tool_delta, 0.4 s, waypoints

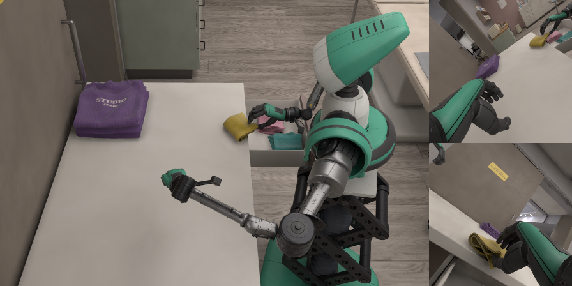R 174 1294 1565, -79 61 -1, -61 -79 -2, 26, tips 15 25 125, 21 68 126, 4 63 125, -12 64 122, -28 64 109. L -103 1163 1058, -6 98 20, 27 21 -94, 46, tips 15 -16 124, 21 -77 125, 4 -77 125, -13 -78 122, -27 -80 109. Base. Camera 2139, 1 67 74, 100 -1 0

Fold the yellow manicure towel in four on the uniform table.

R500495501500500500484t500508500i500489500m500492500r500492500l501491500 L500500500501500499499t500500500i500499500m500499500r500500500l500500500 B500500500
